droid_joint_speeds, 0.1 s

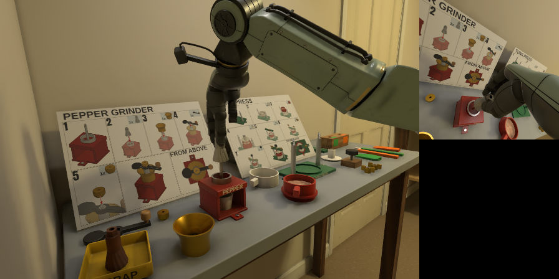R joints -35 -1 125 -34 -102 49, 480 152 1048, 2 0 -100, 88 -47 2, 13, tips 20 38 148, 31 70 150, 7 71 150, -14 52 68. Torso joints 804. Camera 40 459 1152, 83 -53 -20, -55 -84 -5

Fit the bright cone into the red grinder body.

[-0.02, -0.08, -0.12, 0.01, 0.16, 0.12, 1.00, 0.000, 0.000, 0.000, 0.000, 0.000, 0.000, 0.000, 0.000, 0.000, 0.000, 0.000, 0.000, 0.000]
